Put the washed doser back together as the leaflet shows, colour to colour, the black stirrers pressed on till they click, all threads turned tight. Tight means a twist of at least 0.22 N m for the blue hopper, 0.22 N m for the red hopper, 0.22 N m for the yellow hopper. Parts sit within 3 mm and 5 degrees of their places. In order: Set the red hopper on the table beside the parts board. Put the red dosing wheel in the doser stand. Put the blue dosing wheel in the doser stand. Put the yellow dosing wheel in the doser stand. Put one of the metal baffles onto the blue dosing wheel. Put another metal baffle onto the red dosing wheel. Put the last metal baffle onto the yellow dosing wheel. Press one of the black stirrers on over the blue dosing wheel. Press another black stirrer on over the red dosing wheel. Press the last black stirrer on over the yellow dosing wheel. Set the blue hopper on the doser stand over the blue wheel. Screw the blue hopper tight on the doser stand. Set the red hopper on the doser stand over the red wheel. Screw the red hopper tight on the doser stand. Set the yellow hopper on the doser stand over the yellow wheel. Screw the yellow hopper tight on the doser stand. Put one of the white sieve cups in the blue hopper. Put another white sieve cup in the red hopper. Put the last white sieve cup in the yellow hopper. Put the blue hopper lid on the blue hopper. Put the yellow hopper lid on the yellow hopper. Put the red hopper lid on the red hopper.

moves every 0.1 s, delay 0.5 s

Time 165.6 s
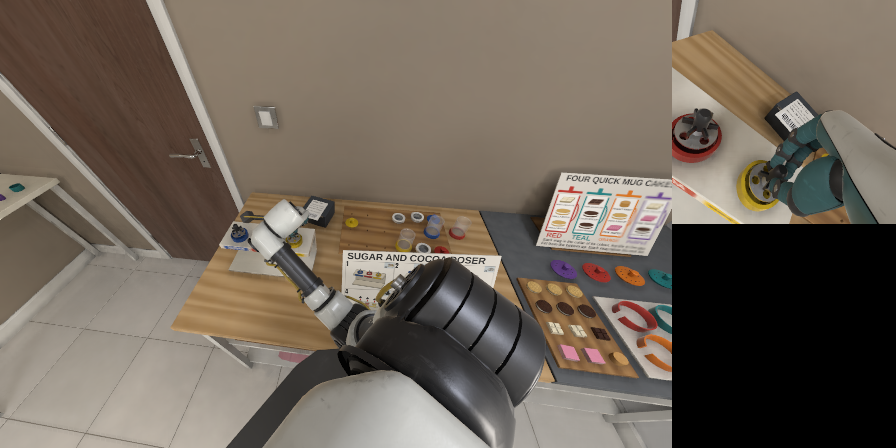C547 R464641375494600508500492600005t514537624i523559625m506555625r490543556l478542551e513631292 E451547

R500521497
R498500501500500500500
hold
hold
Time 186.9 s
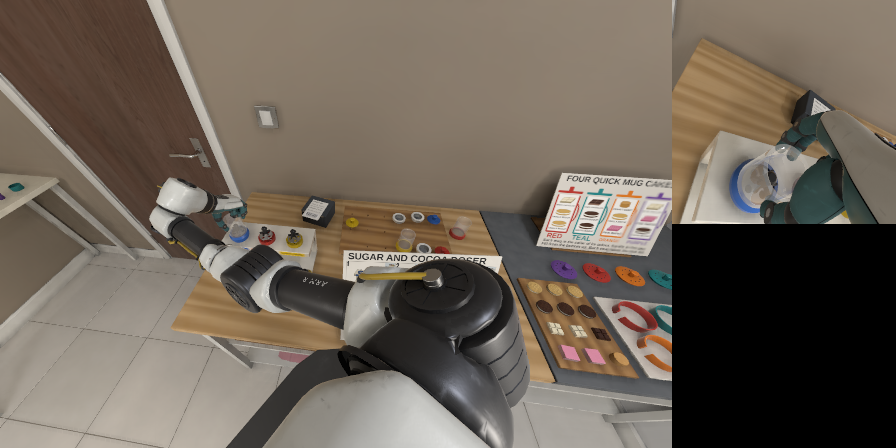C547 R414635380500600500542500591051t514513624i524580626m506580625r490541558l479540553e465593304 E451547

R500498498500459500500t500499500r500501504
R500499498500451500500r500500504l501499503
R500499499500444500500r500500504l500500502
R501498499501442500500l500500502
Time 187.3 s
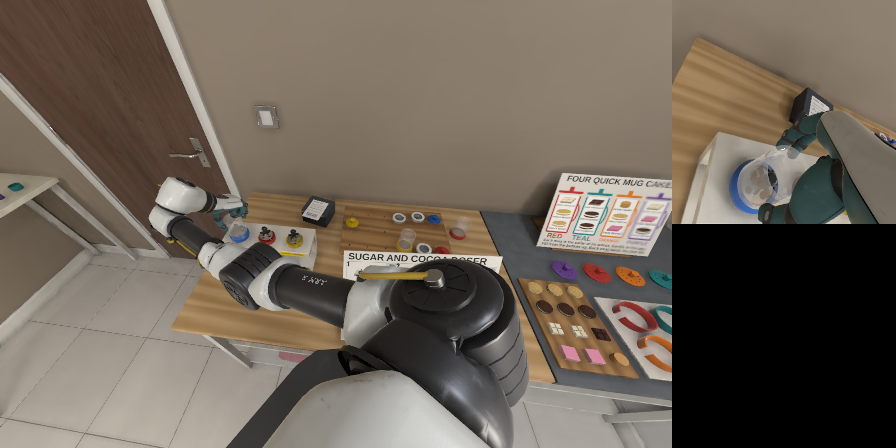C547 R415635380500600500540500592059t515509624i524584626m506583625r490540559l478540554e464592304 E451547

R501498499501441500500r500500502
R500498498500440500500t500502500i500498500m500498500l500500501
R499498498500439500500t500505500i500496500m500495500
R499497498499439501500
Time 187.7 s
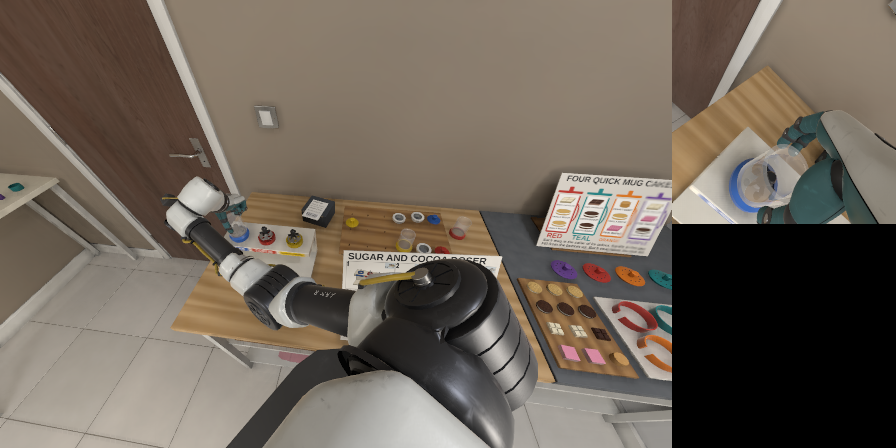C547 R415635380500600500483500599064t515507624i524586626m506586625r490540563l479539558e472605301 E451547

R500497498499452501500t500505500i500496500m500495500
R500496499499471501500t500504500i500495500m500495500
R500498497499487501500t500504500i499500500m501500500
Rt500509499i499496499m500495499
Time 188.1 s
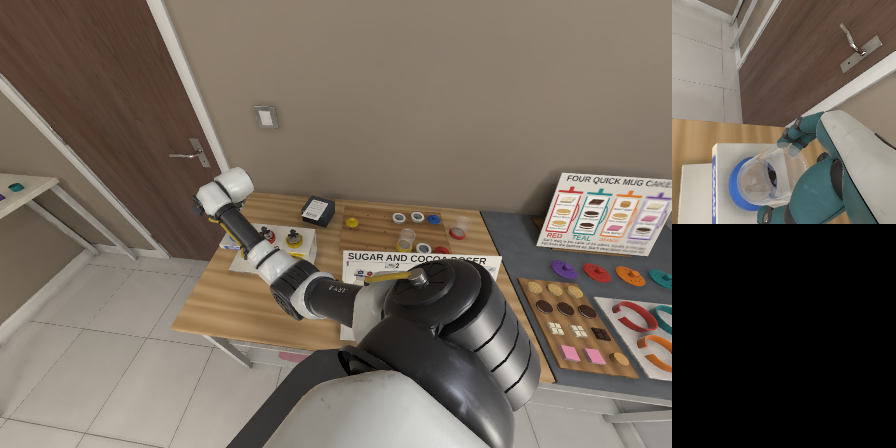C547 R415635380501600501417500556062t515508624i524585626m506585625r490540566l479539559e482610307 E451547

R501498498500499500500t501526495i499489498m500489497r500500497l501501498
Rt503538490i499481497m499481495
Rt503534491i499483498m499482495l501501497
R500498499500507500500t502530493i498484498m500483496r500500497l500500497
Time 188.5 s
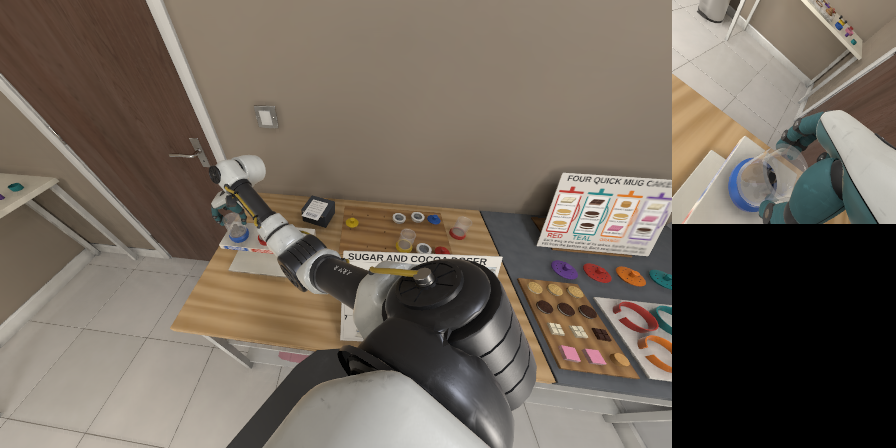C547 R414635380500600501400500503053t515512625i524581626m506580626r490540566l479539559e485603318 E451547

R500498499500528500500t502526495i498487499m500486497
R500498499500548500500t501521497i499489499m500488498r500500497l500500498
R500498498500559500500t500516497i499492499m500491498r499500497l500501498
R500499498500561500500t500512498i499494499m500493498l500501498
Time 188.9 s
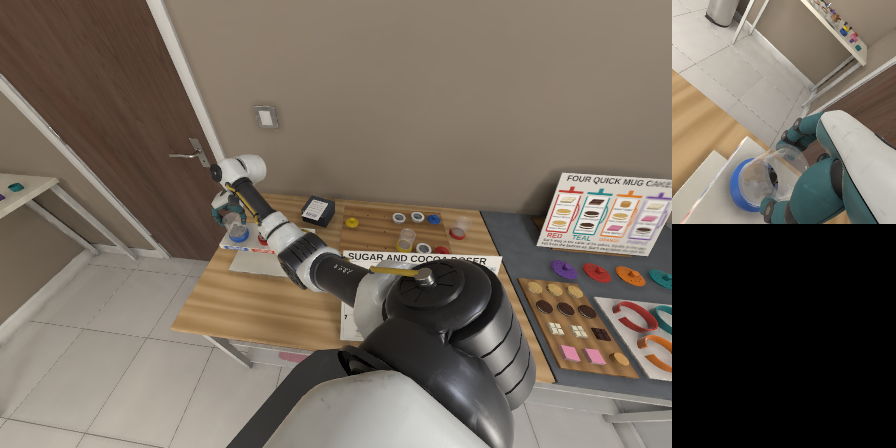C547 R414635380500600501400500501049t515515624i524580625m506580625r491540563l479540557e485602319 E451547

R500499499500560500500t500509499i499496500m500494499r500501497l500501498
R501499499501560499500t501508499r500501498l500501498
R501498499501558499500t501513499i499494500m499492499
R501499499500557499500t501518497i499492499m499490498r500501499
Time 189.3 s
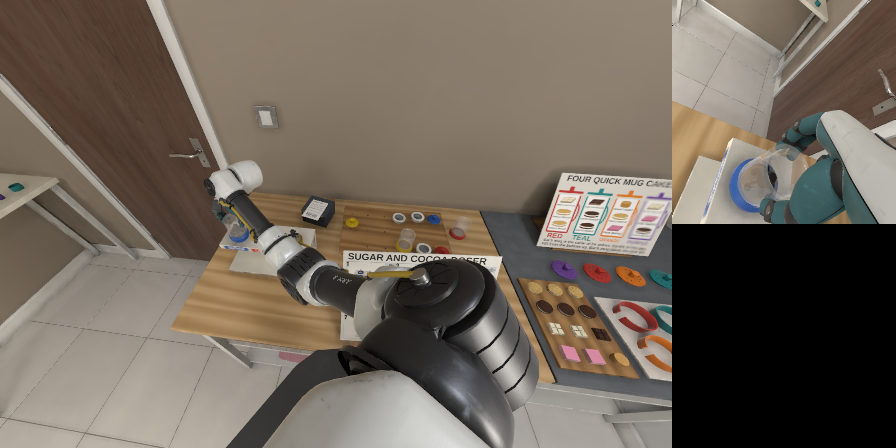C547 R414635380500600500410500543050t515515625i524580626m506580626r491540560l479540555e485608313 E451547

R501498499500550499500t501519497i499491499
R501498499500543499500r500501499
R501499499500539500500t501517498i499493499m500492498
R501498498500531500500t500508499i499497499m500496499
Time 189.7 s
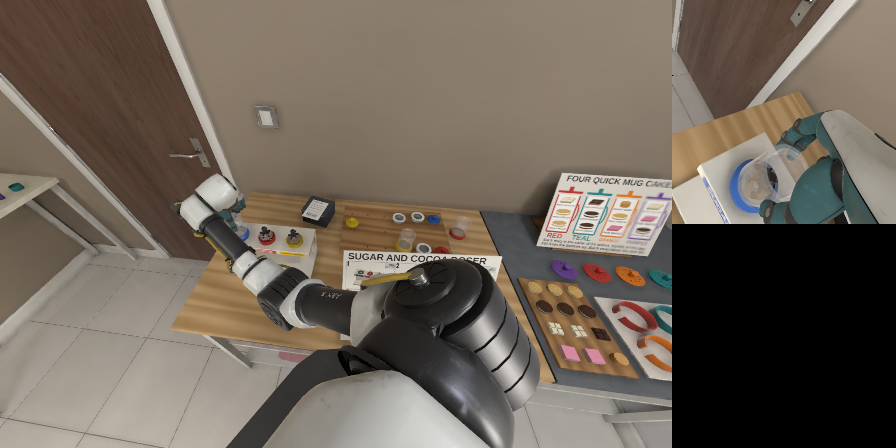C547 R415635380499600500469500595051t515514624i524580626m507580625r490541557l478541552e477609302 E451547

R501498498500521500500t501500500i500501500m500501500
R501498498500504500500t500498500i500503500m500503500
R501498499500486500500t500496500i500504500m500504500
R501498498500473500500t500495500i500506500m500506500r500499502l500499502
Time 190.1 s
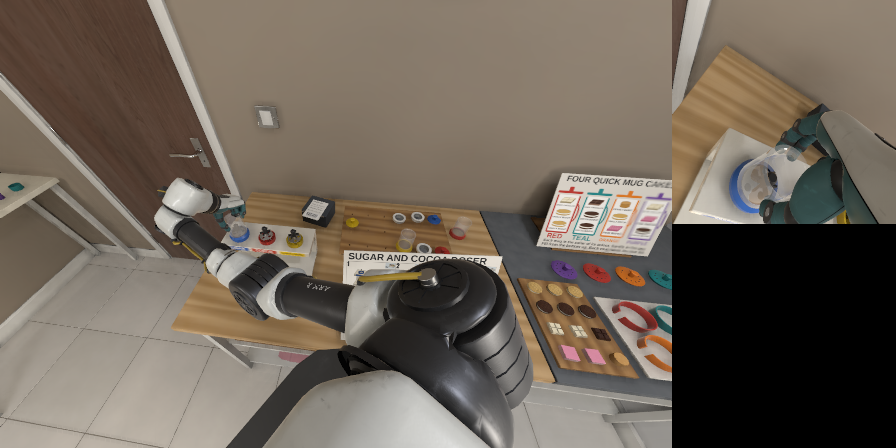C547 R415635380500600500533500594050t515514624i524579626m506579625r490542556l478541552e467598302 E451547

R501498498501468500500t499495500r500499506
R500498498501462500500t500498500r500499506l501498505
R500499499500453500500r500499503l500499504
R500498499500446500500t500501500r500500502
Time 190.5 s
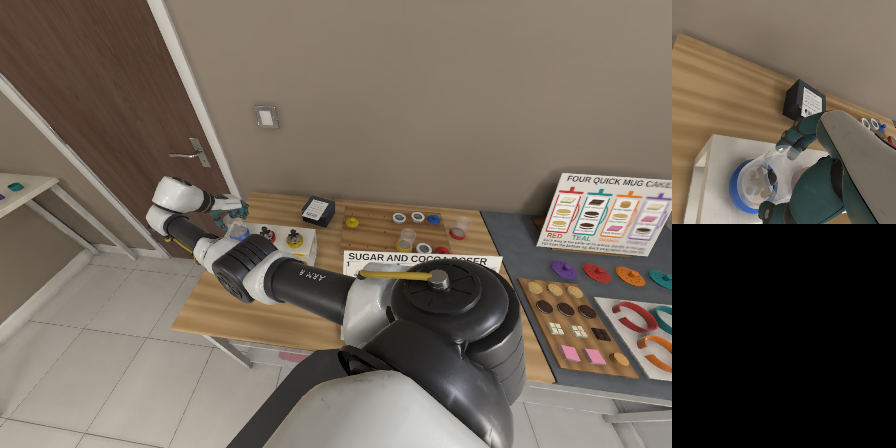C547 R415636380500600500552500586054t516511624i524581625m506581625r490542556l478541552e463588305 E451547

R500498499500443500500r500500502l500500502
R500498498500442500500r500500502
R500498499500439501500r500500502l501500502
R500498498500438501500t500505500i499495500m500495500r500500503l501500502
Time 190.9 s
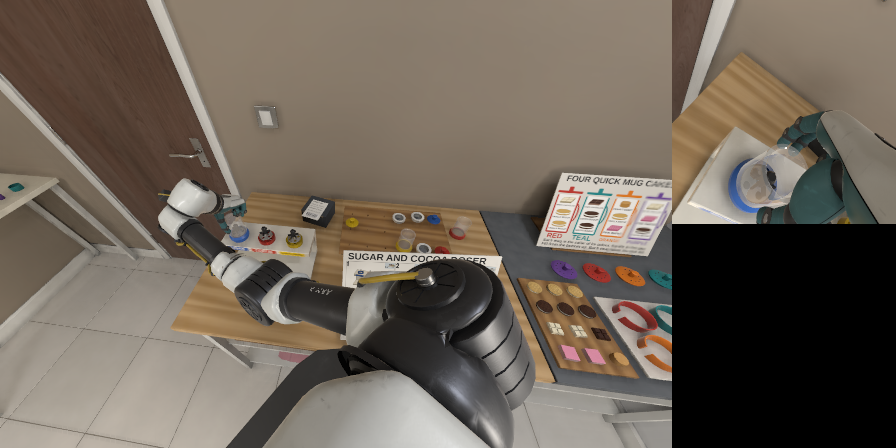C547 R415635380500600500515500599064t515507624i524586625m506586625r490541561l478540554e469601301 E451547

R500497499500438501500
R500497498500447501500t500505500i500495500m500495500
R500497499499465501500t500504500i500495500m500495500
R500498497499493500500t500504500i501500500m500499500
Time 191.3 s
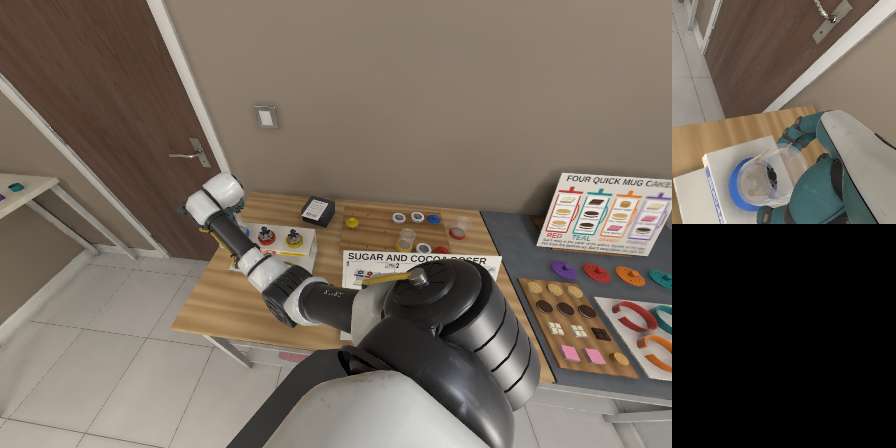C547 R415636380501600500436501576063t515507624i524586625m506586625r490540564l478539558e479610303 E451547

R500498497499526500500t500504500i500498500m500498500
R500499497500550500500t501520497i499490499m500491498r500500498l500500498
R500498497500560501500t503534491i498482497m500483495r500500497
R500498498500561500500t504536490i498481497m500481495l500500497
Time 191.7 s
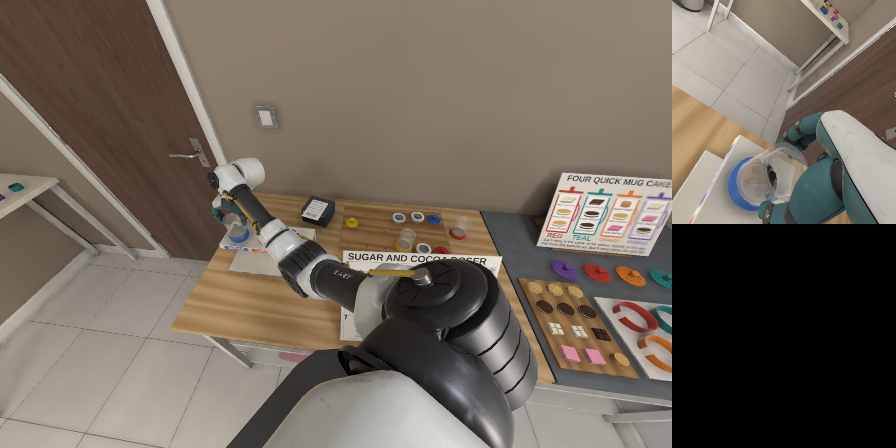C547 R414636380500600501401500510055t515512624i524582625m506582625r490540566l479539560e485605316 E451547

R500498499500561500500t504533491i498481497m499480495r500500497
R500498499500560500500t503527494i498484497m499484496r500500497l501500498
R500498499501559500500t502522495i498487498m500487497l501501498
R500498499501555499500t501517497i499490499m500490498r500500497l501501498
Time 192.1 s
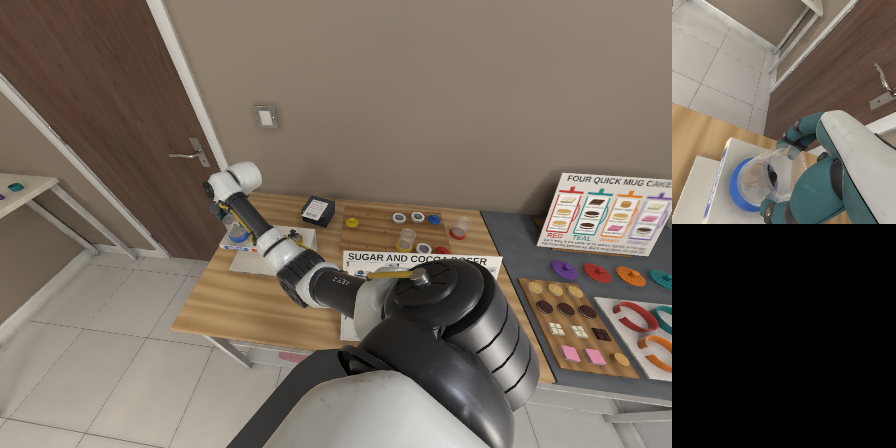C547 R414636380500600500411500546051t515515624i524581625m506581625r490540565l479539559e484608312 E451547

R500498499501549499500t501513499i499493500m500492499l500500498
R500498499500542499500t501511499i499494500m500494499r499500497l500500498
R500498499500538500500t501509499i499496499m500495499
R500498499500529500500t501504500i500498500m500498500r500501500
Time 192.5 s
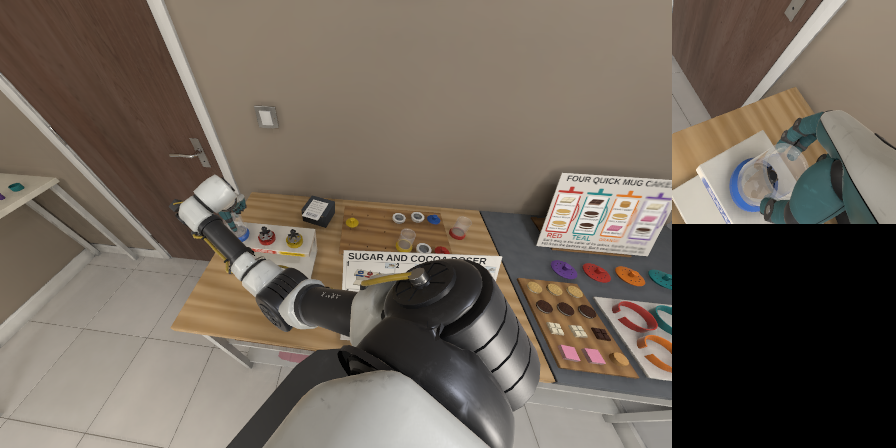C547 R415636380499600499473500596049t515515624i524580625m506580625r491540562l479539556e477609301 E451547

R501498498501518500500t501500500i500501500m500501500r501500502l500500501
R500498498500500500500t501498500i500503500m500503500
R500498498500483500500t501497500i500505500m500505500r500500501
R501498499500472500500t501493500i500507500m500507500r499500502l500500502
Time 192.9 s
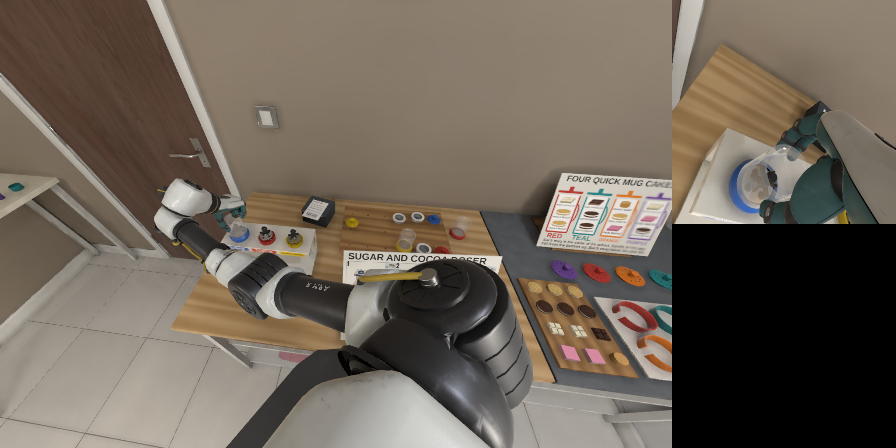C547 R415636380500600500536500593051t515513625i524580626m506579625r490540559l479540553e467598302 E451547

R502498498501469500500t500495500i500504500m500504500l500500503
R501498498500462500500t500498500
R500499498500453500500r500500502
R500498499500446500500r500500502l500500502
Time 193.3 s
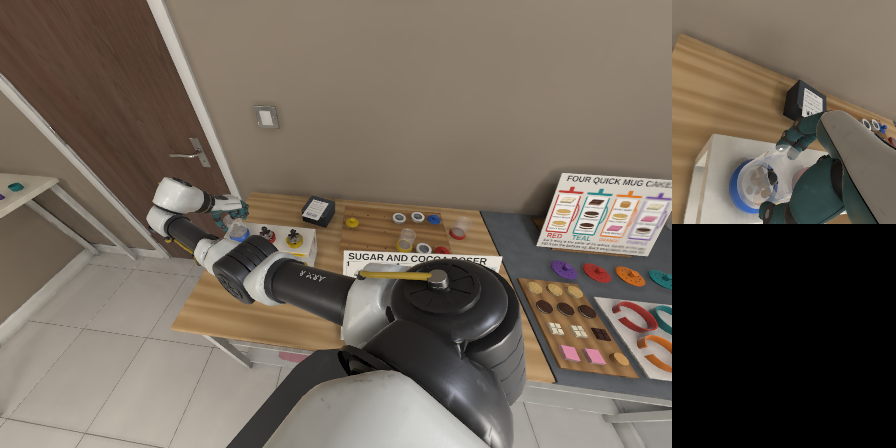C547 R415636380500600500550500586055t515511624i524582625m506582625r491540560l479540554e463588305 E451547

R500498499501444500500r500500502
R500498499501442500500r500500502
R500498499500441500500r500500502
R500497499500439500500t500505500i500495500m500495500l501499501
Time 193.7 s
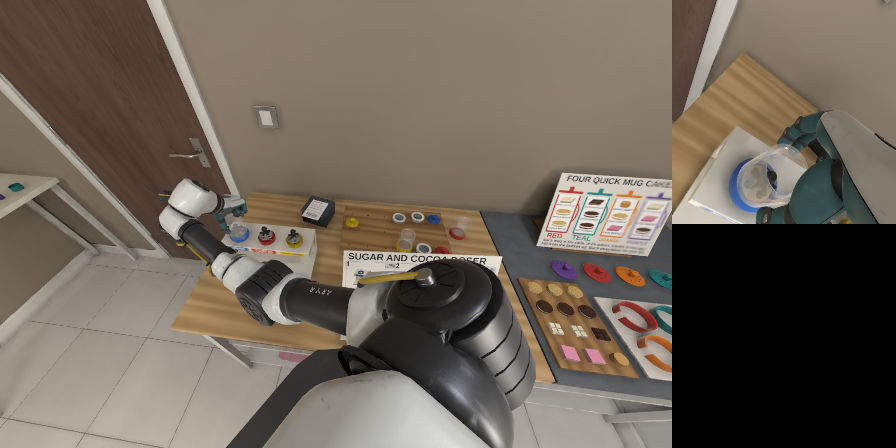C547 R415636380500600500506500600065t515507625i524586625m506586625r490540562l478540557e469602301 E451547

R500497499499438500500
R500498498499446501500i499495500m500495500
R500497498499465502500t500504500i499495500m500495500
R500497497499483501500t500504500i500499500m500495500
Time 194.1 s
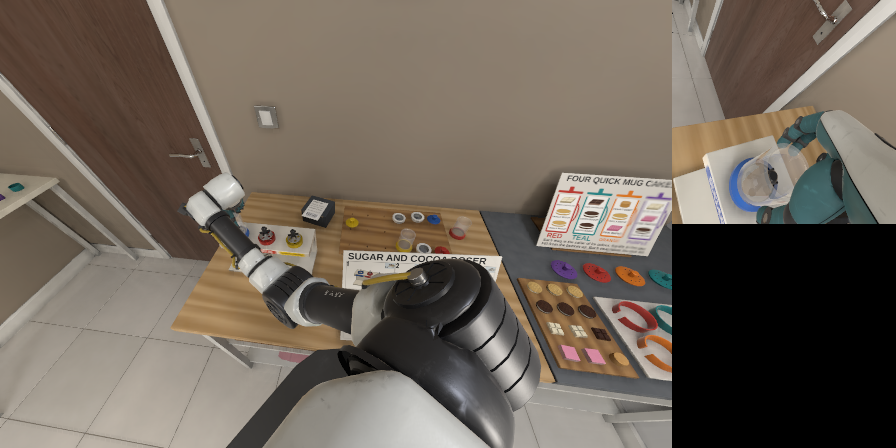C547 R415636380501600501435500576064t515507625i524586625m506586625r490540565l478540558e479610303 E451547

Rm501500500
Rt500512499i500494500m500494499r500500499l500500499
R501498498500500500500t502527494i499486498m500487496r500500497l500500498
Rt503537490i498480497m499480494l500500497
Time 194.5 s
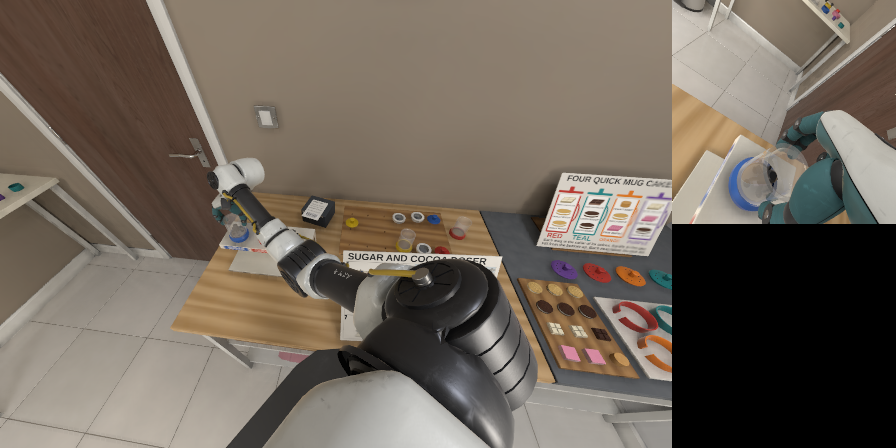C547 R414636380501600501401501517055t515511625i524582625m506582625r490540566l479539559e485605316 E451547

R500498499500502500500t503531492i498484497m500483495r500500497
R500498499500521500500t503528494m500483496r500500497l501501498
R500499499500543500500t502523495i499487498m500486497r500500497l501501498
R500499498500558500500t501518497i499489499m500489498r500500497l501501498
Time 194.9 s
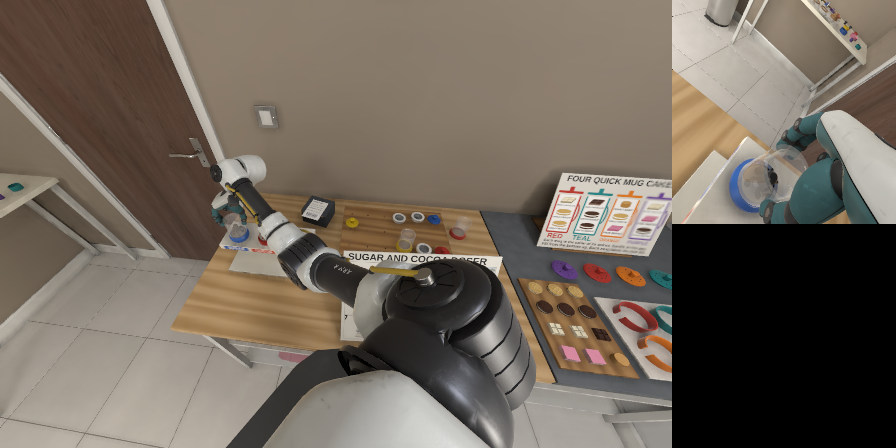C547 R415636380500600500400500502051t515514625i524581626m506581626r490540565l479539559e485602319 E451547

R501499498500561500500t500514498i499492499m500491498r500500497l500500498
R501499498501561500500t500511499i499493500m500492499l500500498
R501499499501561499500t501508499i499494500m500493499r500501497l500500498
R500499499500558499500t501510499l500501498
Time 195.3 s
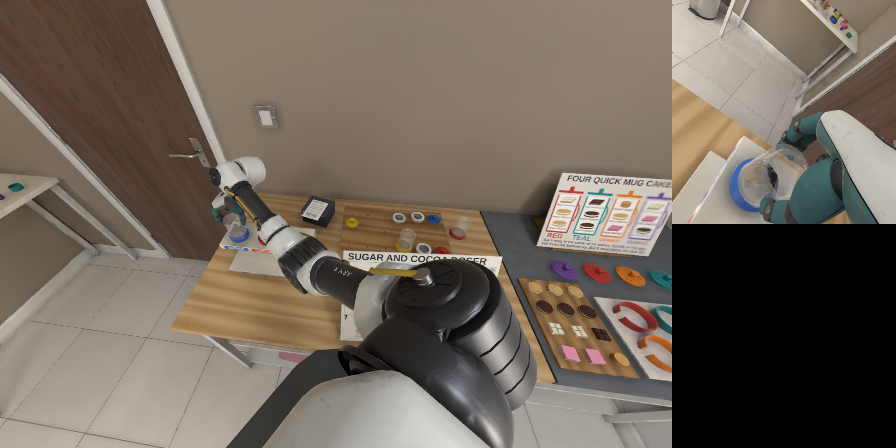C547 R414636380500600500402500518049t516515625i524580625m506580625r490540562l479540556e485604318 E451547

R500499499500557499500t501513498i498493499m500491498
R501499498501549499500t501516498i498492499r499501499
R501498498501539499500t501517498m500491498r499502499l500501499
R501498498500533500500t503517498
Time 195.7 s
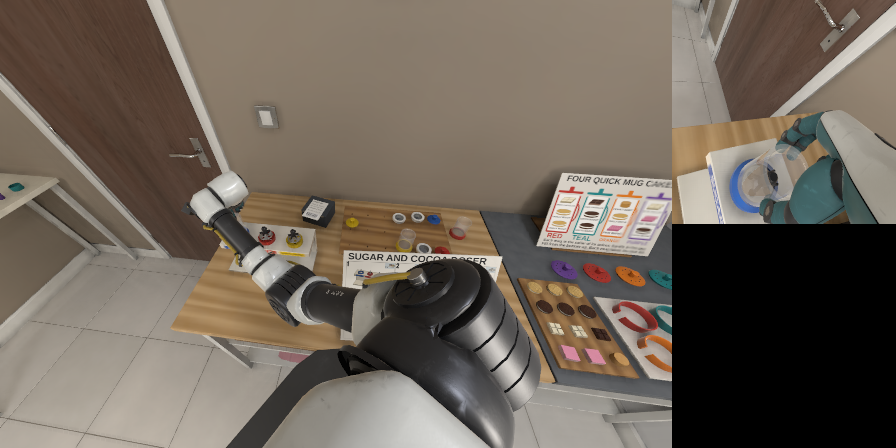C547 R415636380499600500446500584051t515514625i524580626m506580626r490540559l479540553e480611304 E451547

R501499498500531500500t505517498m499490498
R502498498500523500500t507517498
R501498498500512500500t509516498m499491498r500501500
Rt510515498m499493498
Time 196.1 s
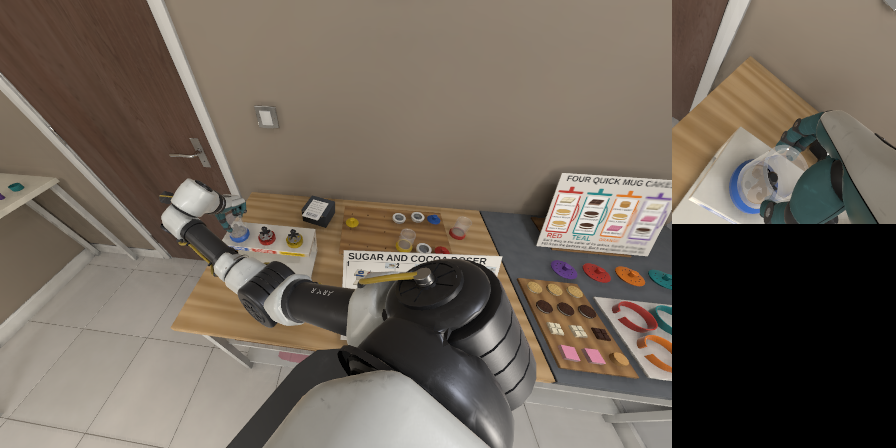C547 R415636380500600500514500599051t514514624i524579626m507580625r490541557l479541552e470603301 E451547

R500498499500499500500t511514498
Rt512514499m499494499
hold
hold
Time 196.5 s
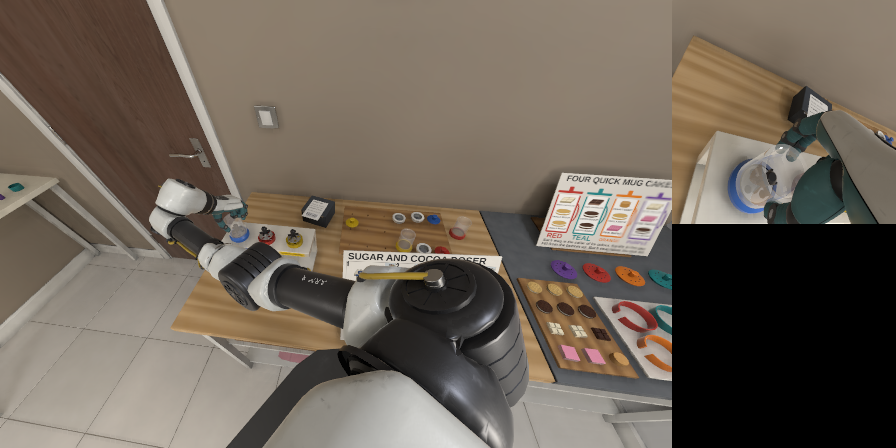C547 R415636380500600501548499588049t510514624i524579625m507578625r490542556l478542551e464592304 E451547

hold
Rt508511499i499495499m500496499
Rt503504500i500498500m500499500
Rt500499500i500501500m500501500
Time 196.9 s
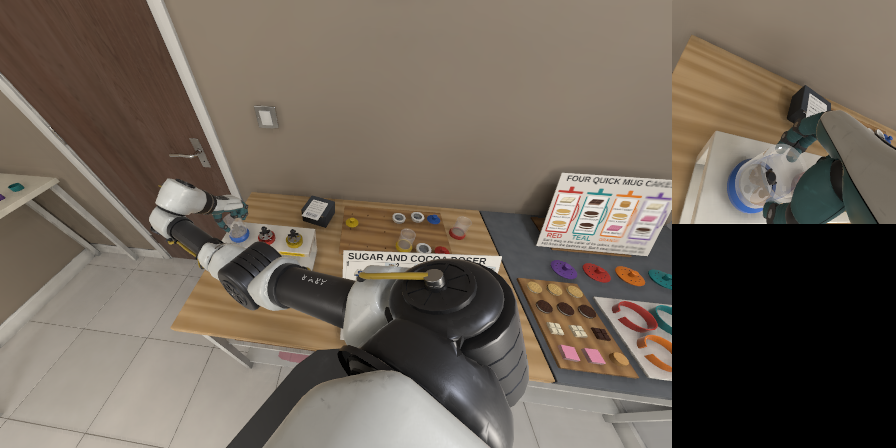C547 R415636380500600500547499588049t511514624i524579625m506578625r490543556l478542551e464592304 E451547

Rt500497500i500503500m500503500
Rt501495500i500505500m500505500
Rt503493500i500507500m500509500r500498503l500498504
Rt503496500i500505500m500506500r500497504l500499503
Rr500498507l501498506
R500497498l500500503
R500491498t501501500r500499503l500500503
R500484498r500500502l500500502
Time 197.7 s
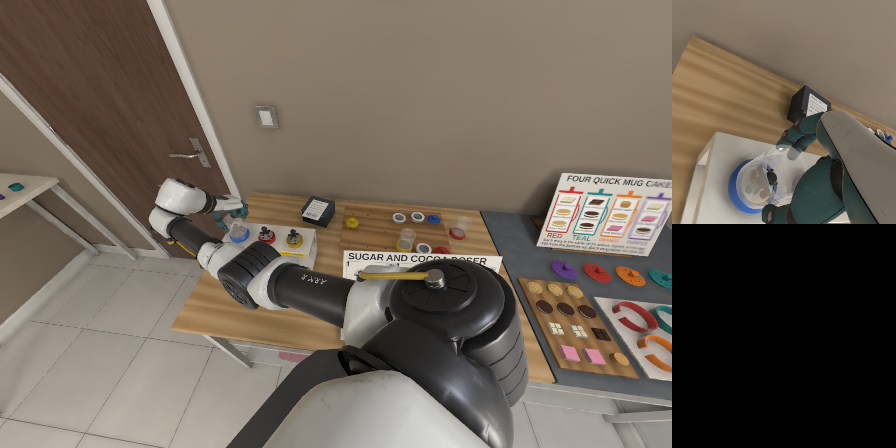C547 R415636380500600500547500588057t512510624i524583625m506582625r490543556l478542551e464591304 E451547

R502474499r500500502
R507468499500499500500t501497500i500503500m500503500r500500502
R521466503500498500500r500500502l501500501
R536469506500498500500t500497500
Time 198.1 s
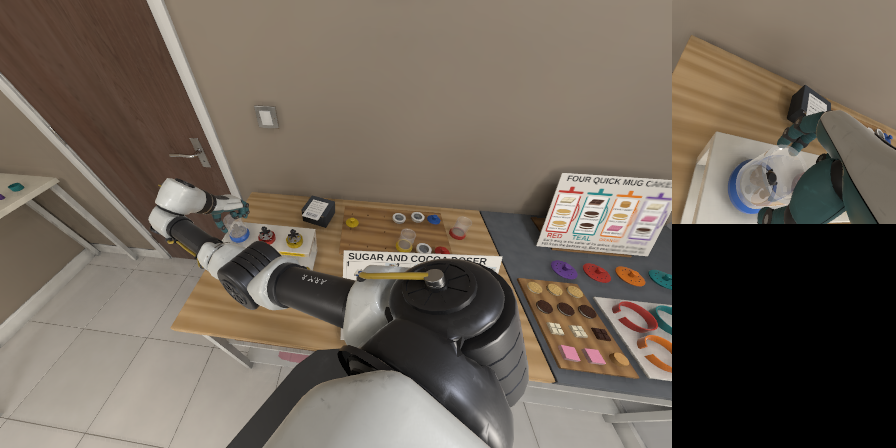C547 R415636380500600500547500588065t514507624i524587625m506587625r490541563l478540557e464591304 E451547

R549473510500498500500l500499501
R554475512500497500500l500499501
R556477514500496500500
R555477516500496499500
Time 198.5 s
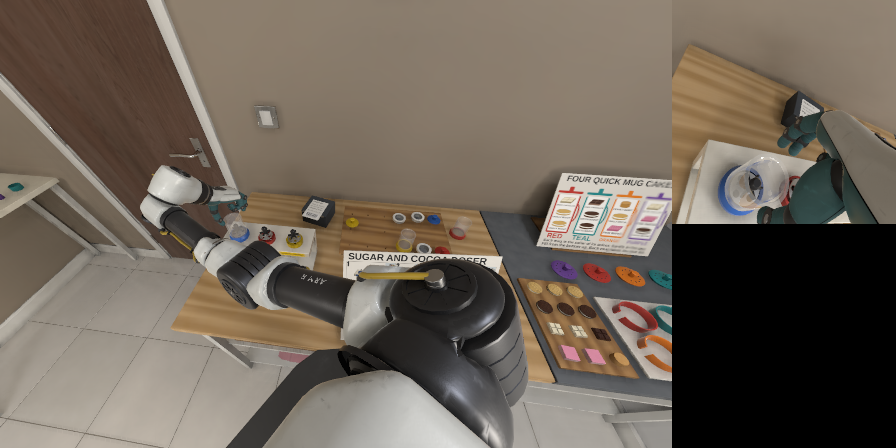C547 R417626380500600500547500588067t515506624i524588625m506588625r490540565l478540558e464591304 E451547

R553479519500495499500
R553482524500495499500
R552486529500494500500
R550489532500493500500
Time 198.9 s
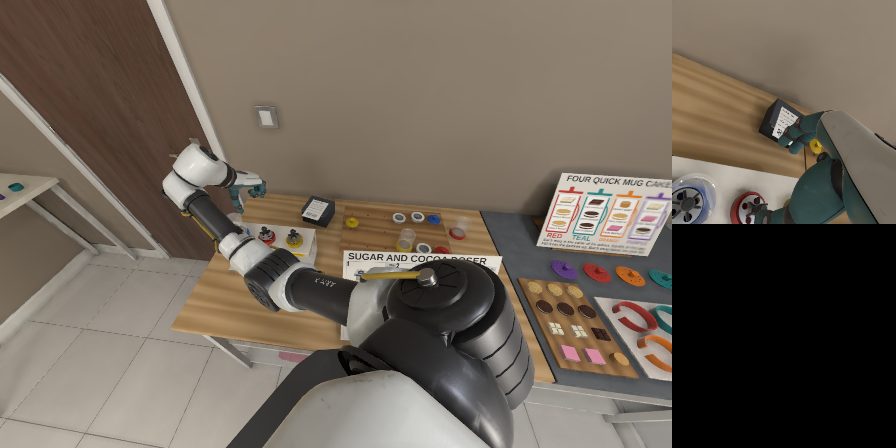C547 R435616385499600500543500590070t515504624i524589625m506589625r490540566l478539560e472600307 E451547

R544493533500493500500
R538496531500494500500
R529498526500495500500
R521499518
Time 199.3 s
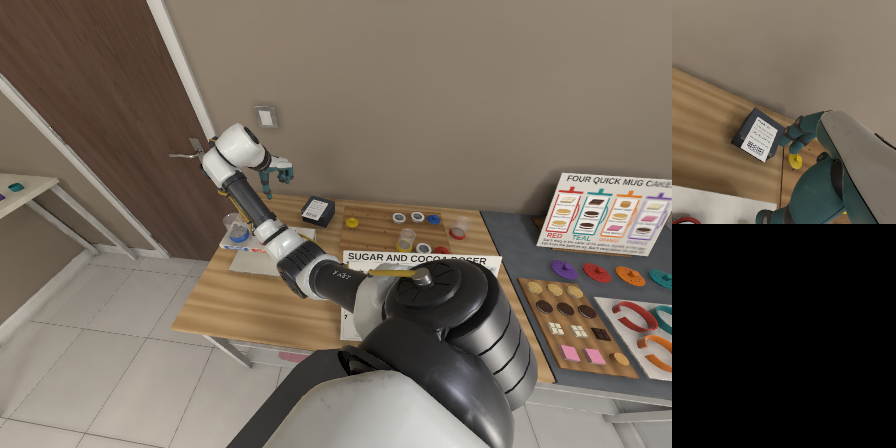C547 R456609394500600500537500593070t515504624i524589625m506589625r490540566l479539560e484605316 E451547

R512499511501498500500
R507499505
hold
R501498500
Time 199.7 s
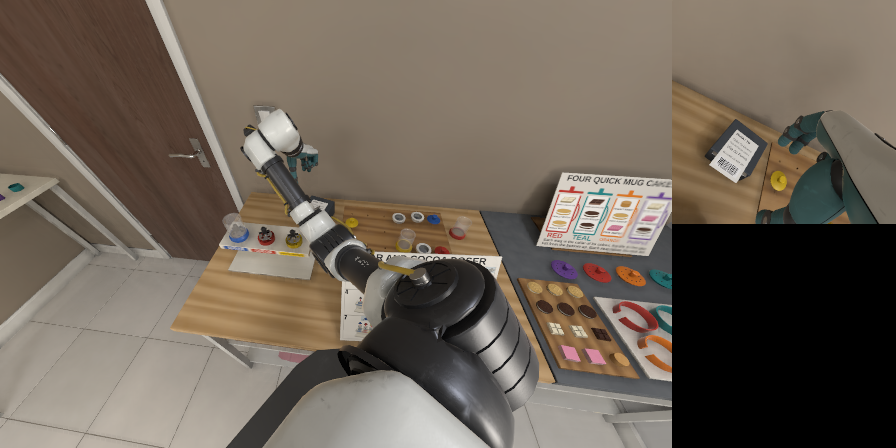C547 R473607408500600500528501596070t515504624i524589625m506589625r490540566l479539560e500604327 E451547

hold
hold
R500498498
B499499499
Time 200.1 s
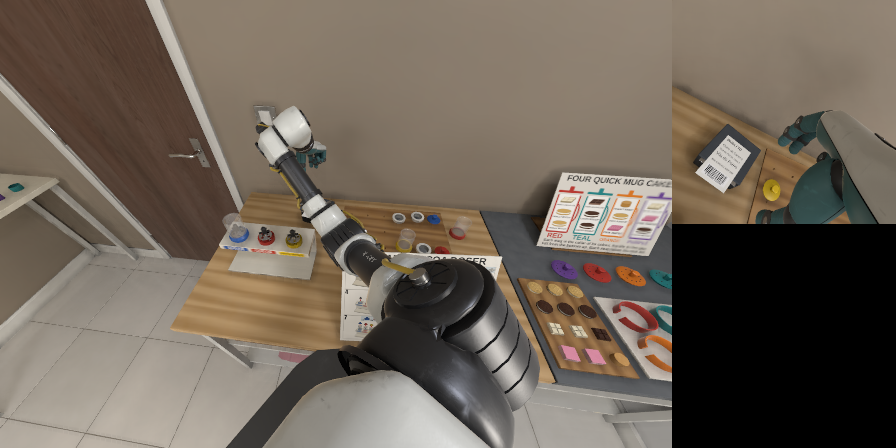C547 R477607412500600500526500597070t515504624i524589625m506589625r490540566l479539560e507603331 E451547

B494495496
B488490492
B482485489
B477480485
B472476482
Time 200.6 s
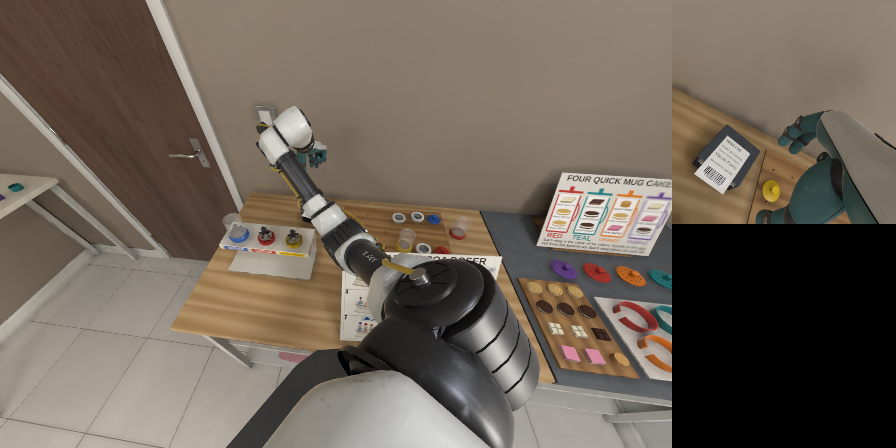C547 R477607413500600500526500597070t515504624i524589625m506589625r490540566l479539560e507603331 E451547

B468473479
B466472478
B465471478
B465471478
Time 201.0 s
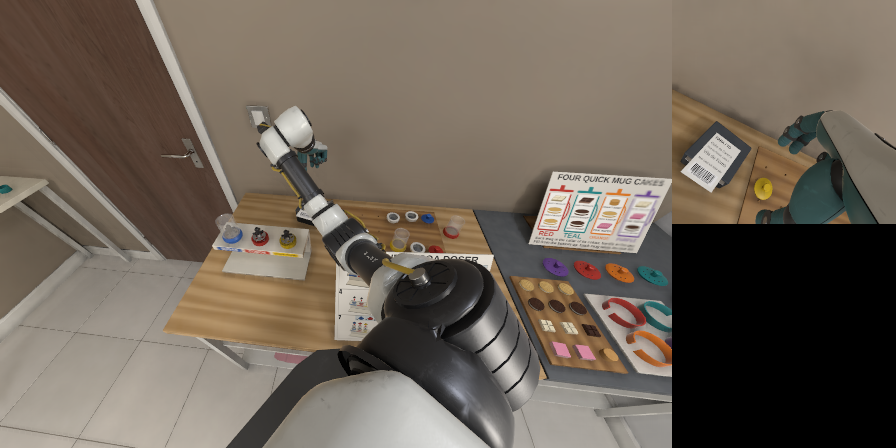C547 R479608413500600500526500597070t515504624i524589625m506589625r490540566l479539560e510603331 E451547

B467472478
B470474480
B473477483
B478481486
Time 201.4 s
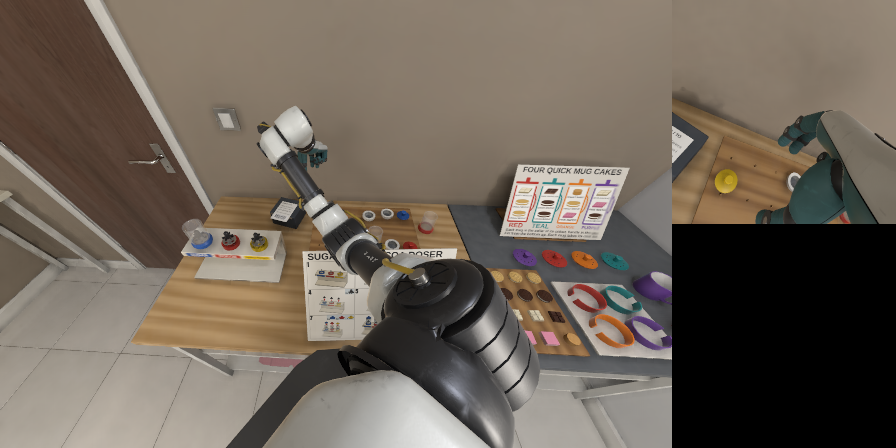C547 R478608412500600500526500597070t515504624i524589625m506589625r490540566l479539560e507603331 E451547

B484486489
B490492493
hold
hold
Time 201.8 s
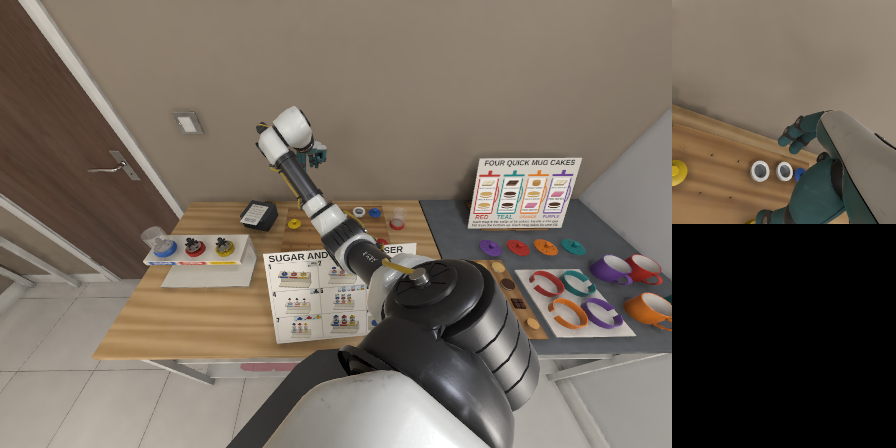C547 R477607413499600500526500597070t515504624i524589625m506589625r490540566l479539560e506603331 E451547

hold
hold
hold
hold
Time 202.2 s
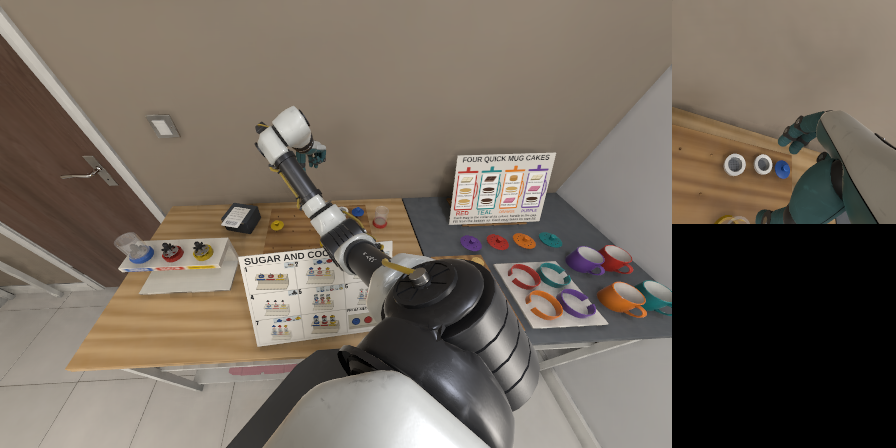C547 R476607412499600500526500597070t515504624i524589625m506589625r490540566l479539560e505603331 E451547

hold
hold
hold
hold
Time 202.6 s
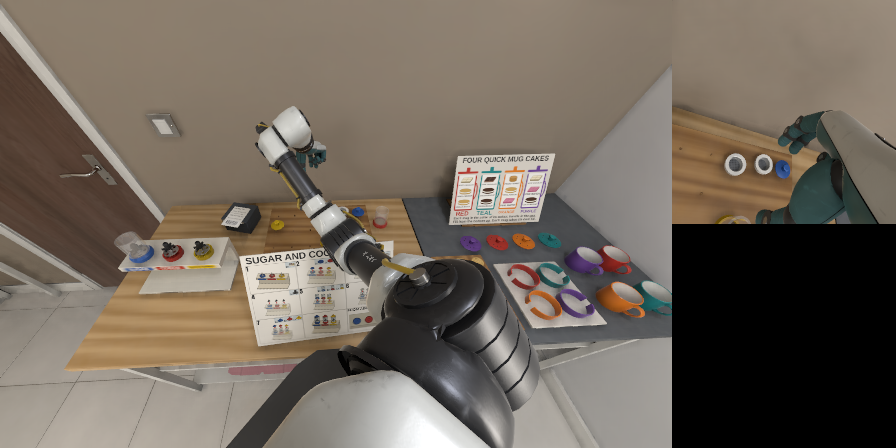C547 R477608413500600500526500597070t515504624i524589625m506589625r490540566l479539560e507603331 E451547

hold
R506501501500499500500
R513504504500498500500
R522509509500497500500
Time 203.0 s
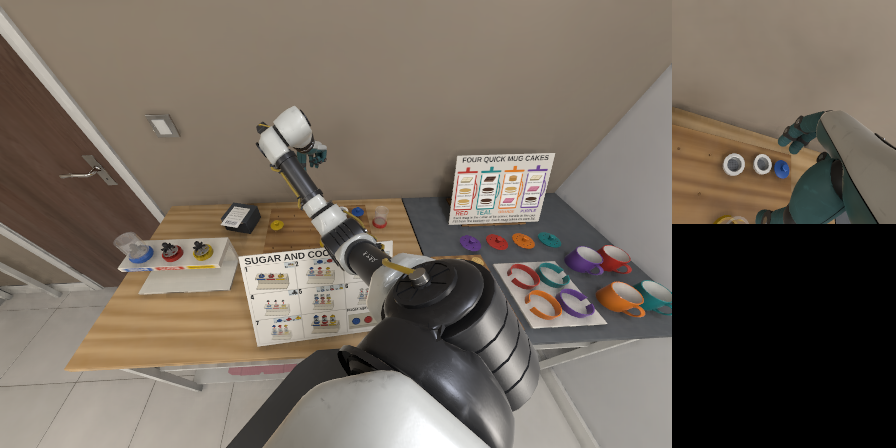C547 R477607413500600500526500597070t515504624i524589625m506589625r490540566l479539560e507603331 E451547

R529514512500495500500
R537520514500494500500
R543524515501493500500
R546528515501492500500
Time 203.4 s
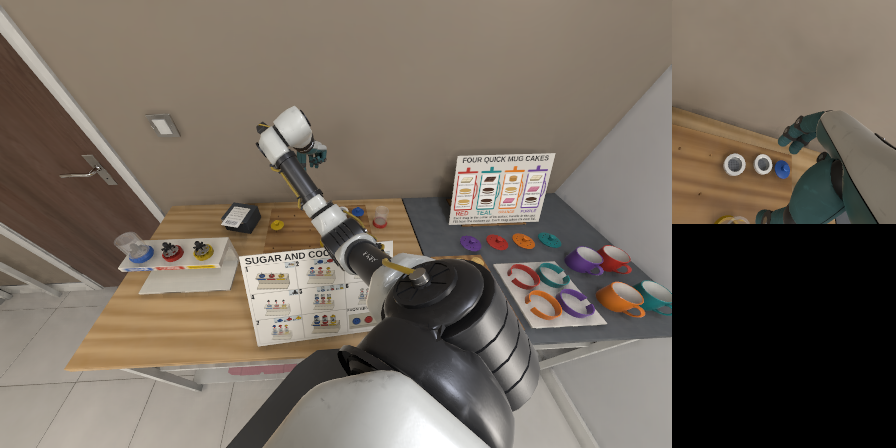C547 R478608413500600500526500597070t515504624i524589625m506589625r490540566l479539560e508603331 E451547

R546529514500492500500
R546531512500492500500
R545531511500492500500
R545532510501492500500
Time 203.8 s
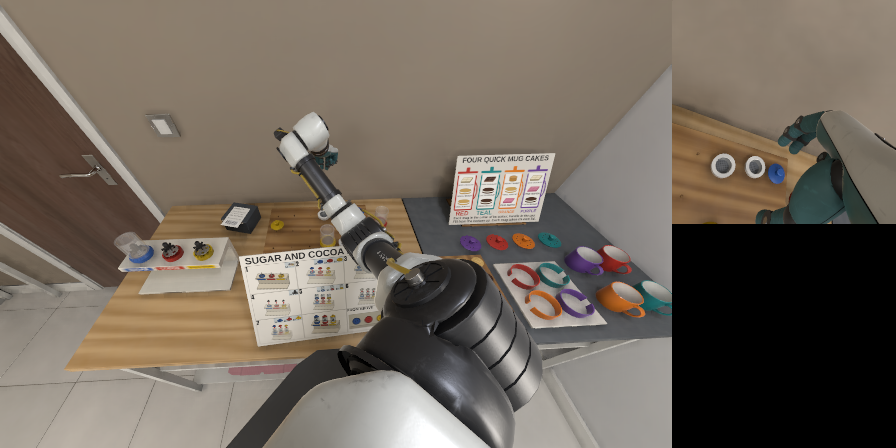C547 R488614418500600500520500598070t515504624i524589625m506589625r490540566l479539560e521604333 E451547

R545531509501492501500
R546532507501492501500
R547531505500492500500
R548532503500492500500
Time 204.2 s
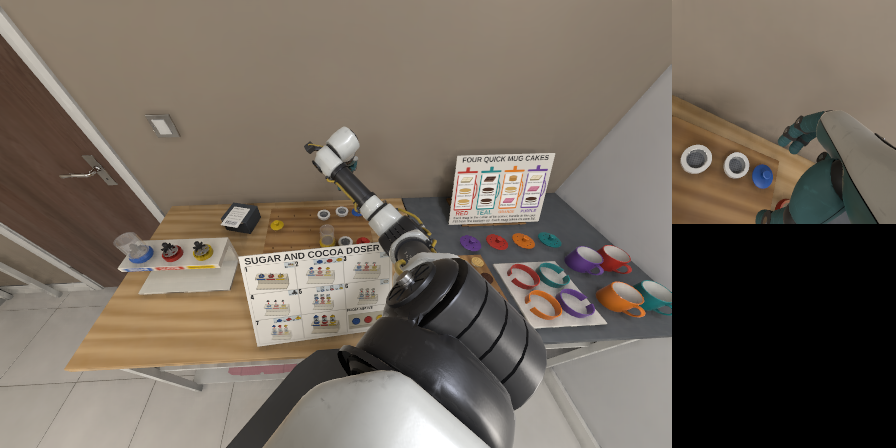C547 R506626424500600500509500600070t515504624i524589625m506589625r490540566l479539560e543602333 E451547

R546531501501493500500
R542529499501494500500
R535527497500494500500
R523521497500495500500
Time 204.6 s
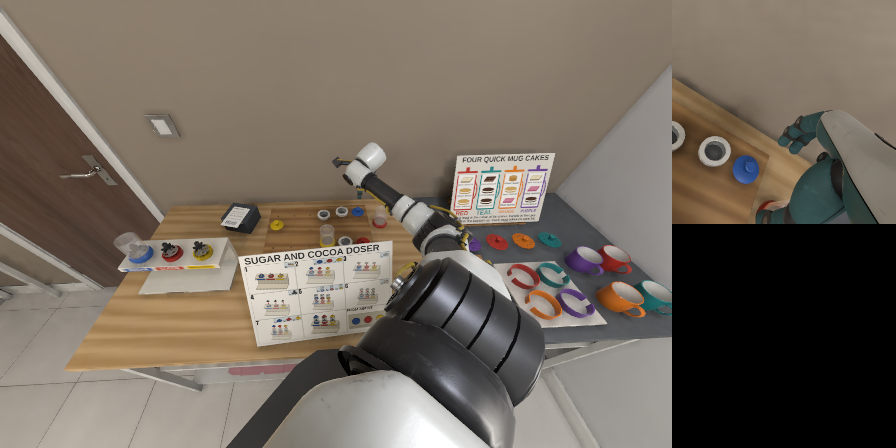C547 R524639429500600500498500600070t515504624i524589625m506589625r490540566l479539560e560596331 E451547

R513516496
R504509497
R501504497500499500500
hold
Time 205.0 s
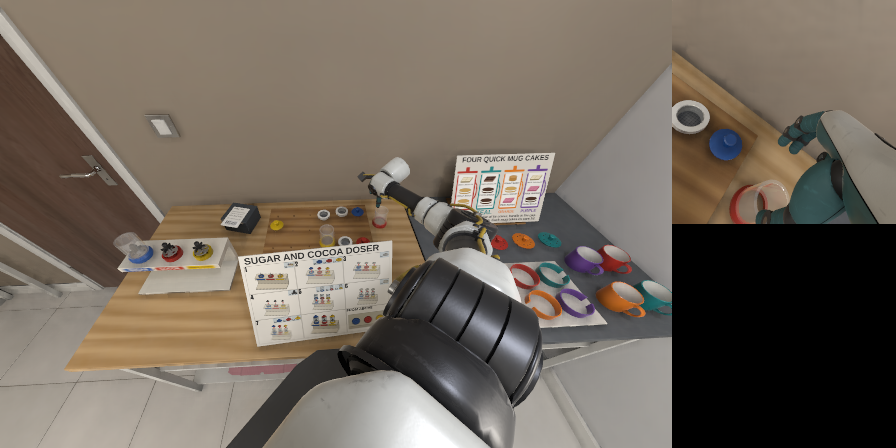C547 R542653430500600500487500599070t515504624i524589625m506589625r490540566l479539560e568591329 E451547

hold
hold
hold
hold
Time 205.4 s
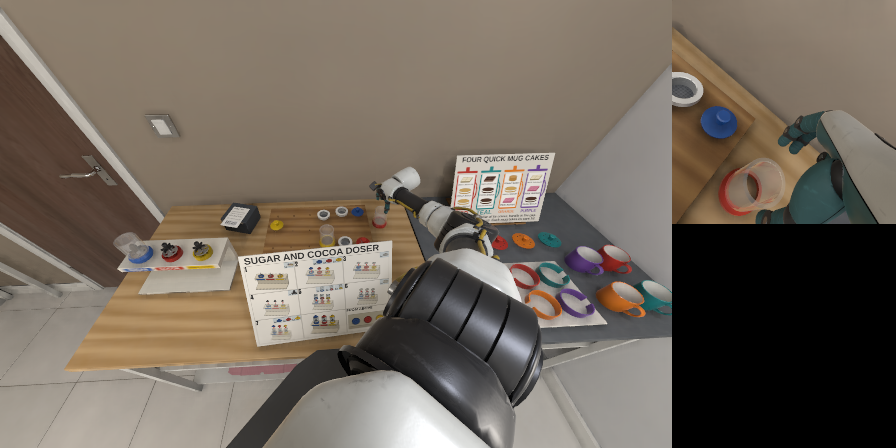C547 R549660430500600500483500599070t515504624i524589625m506589625r490540566l479539560e568593328 E451547

R498498498
hold
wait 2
R500499498
R500501498
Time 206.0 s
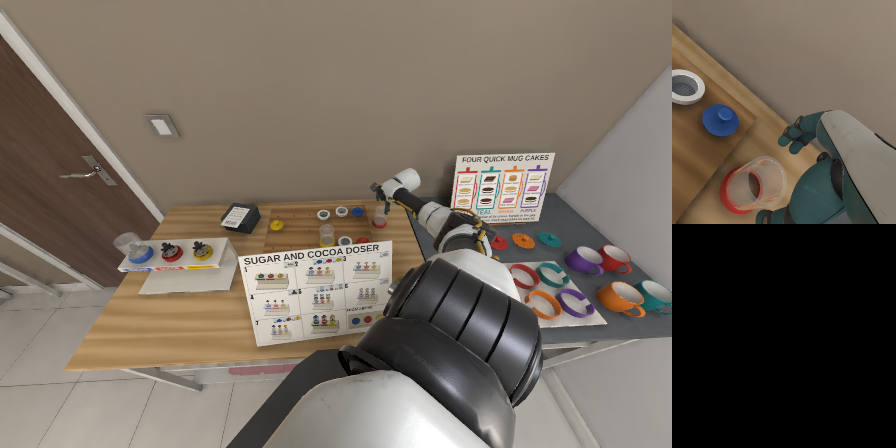C547 R549661430499600500482500598070t515504624i524589625m506589625r490540566l479539560e568593328 E451547

R500506498
R499510498
R499514498
R499516498
R500515498
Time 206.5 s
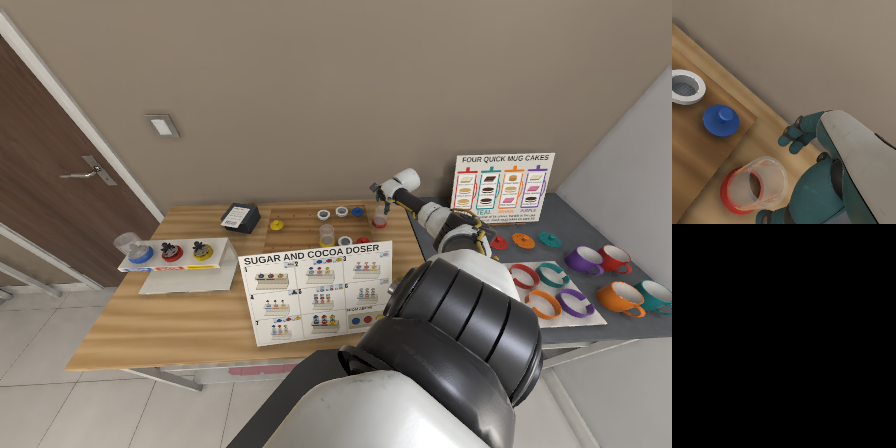C547 R549661430500600500482500598070t515504624i524589625m506589625r490540566l479539560e568593328 E451547

R499513498t500507500i500494500m500494500
R499508498t500512500i500488500m500488500
R499504498t500507500i500493500m500492500
Rt501511500i499496500m500495499r500500499l500500499
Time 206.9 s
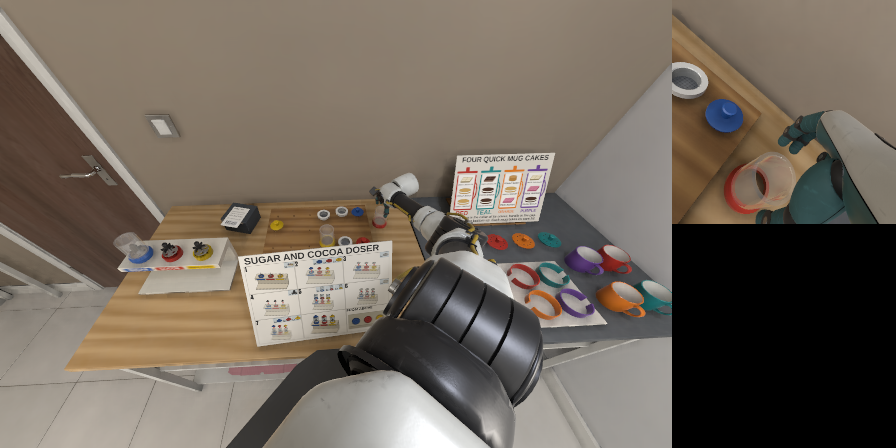C547 R549666430499600500482500598070t515504624i524589625m506589625r490540566l479539560e565596328 E451547

Rt502525496i499490499m500491498r500500497l501500497
Rt503539489i498482497m500483495
Rt503538489i498481497m500482495r500500497
Rt502536490i498479496m500480495r500500497l501501497
